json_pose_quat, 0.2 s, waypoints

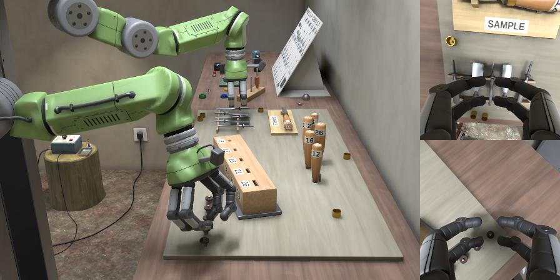R 413 -239 61, 32 -26 -91, -64 -77 0, 23, tips 18 -20 131, 18 20 130, -18 20 130, -18 -19 130. L 451 448 61, 3 0 -100, 6 -100 0, 13, tips 18 14 131, 18 -14 131, -18 -14 131, -18 14 131. Base. Camera 472 -992 535, -7 92 -38, 100 6 -3
{"right": {"position": [0.413, -0.239, 0.061], "rotation": [0.069, 0.919, -0.334, 0.197], "gripper": 0.023, "thumb": [0.018, -0.020, 0.131], "index": [0.018, 0.020, 0.130], "middle": [-0.018, 0.020, 0.130], "ring": [-0.018, -0.019, 0.130]}, "left": {"position": [0.451, 0.448, 0.061], "rotation": [0.001, -0.999, -0.029, -0.014], "gripper": 0.013, "thumb": [0.018, 0.014, 0.131], "index": [0.018, -0.014, 0.131], "middle": [-0.018, -0.014, 0.131], "ring": [-0.018, 0.014, 0.131]}, "base": [0.000, 0.000, 0.000]}

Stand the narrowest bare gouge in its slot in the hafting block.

{"right": {"thumb": [0.018, -0.020, 0.130], "ring": [-0.018, -0.018, 0.130]}, "left": {"thumb": [0.018, 0.015, 0.130]}}
